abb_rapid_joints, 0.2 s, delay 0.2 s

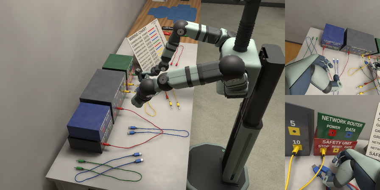R joints 110 -5 -4 98 -4 38 52, 593 -165 848, 33 48 -81, 82 -57 0, 14, tips 14 20 90, 14 58 91, 5 37 62, -8 34 56. L joints 167 40 -8 98 5 -53 31, 478 314 1151, -11 -84 -52, -63 -35 69, 14, tips 14 -21 90, 14 -58 91, 5 -36 62, -8 -33 55. Torso joints 763. Base. Camera 293 1127 1867, 17 -74 -65, -98 -21 -1
T_ROB_R: MoveAbsJ [109.5,-5.4,-3.9,97.7,-3.7,37.9,52.3], vmax, fine, tool0;
T_ROB_R: g_MoveTo 14.5;
T_ROB_R: Set_thumb [13.7,20.4,90.3];
T_ROB_R: Set_index [14.2,58.3,91.5];
T_ROB_R: Set_middle [5.3,36.6,62.0];
T_ROB_R: Set_ring [-8.3,33.7,55.9];
T_ROB_L: MoveAbsJ [167.4,39.6,-8.1,98.0,5.0,-53.0,31.3], vmax, fine, tool0;
T_ROB_L: g_MoveTo 14.0;
T_ROB_L: Set_thumb [13.9,-20.6,90.3];
T_ROB_L: Set_index [14.4,-58.0,91.3];
T_ROB_L: Set_middle [4.7,-36.3,62.4];
T_ROB_L: Set_ring [-8.3,-33.3,55.4];
Set_torso [763.2];
Set_base [0.0,0.0,0.0];

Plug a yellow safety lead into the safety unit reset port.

T_ROB_R: MoveAbsJ [102.6,-4.5,-4.4,91.2,-4.4,38.3,51.1], vmax, fine, tool0;
T_ROB_R: g_MoveTo 14.4;
T_ROB_R: Set_index [14.0,57.6,91.7];
T_ROB_R: Set_middle [5.6,36.3,62.6];
T_ROB_R: Set_ring [-8.3,33.7,56.0];
T_ROB_L: MoveAbsJ [167.5,39.6,-8.2,98.1,5.0,-53.0,31.2], vmax, fine, tool0;
T_ROB_L: g_MoveTo 14.1;
T_ROB_L: Set_thumb [14.0,-20.9,90.5];
T_ROB_L: Set_index [14.3,-58.0,91.4];
T_ROB_L: Set_middle [4.7,-36.3,62.5];
T_ROB_L: Set_ring [-8.3,-33.3,55.3];
Set_base [0.0,-0.2,0.0];
